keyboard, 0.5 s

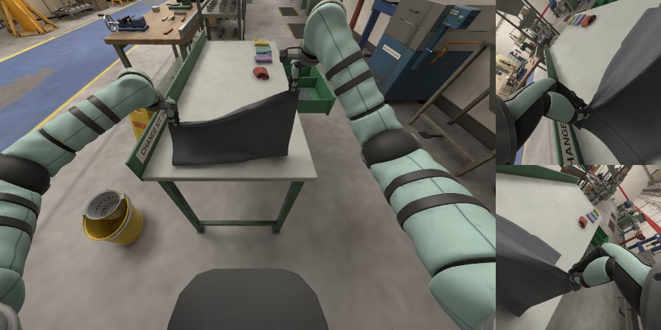R 145 271 527, 0 100 -1, 0 1 100, 0, tips 11 34 104, 18 41 105, 4 41 105. L -265 384 500, 0 100 0, 0 0 -100, 0, tips 13 -30 105, 18 -42 105, 3 -42 105. Base. Head 0 45. Camera 749, 0 79 61, 100 0 0

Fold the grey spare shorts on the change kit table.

R> a2 f10 w39 L> a2 f5 w22
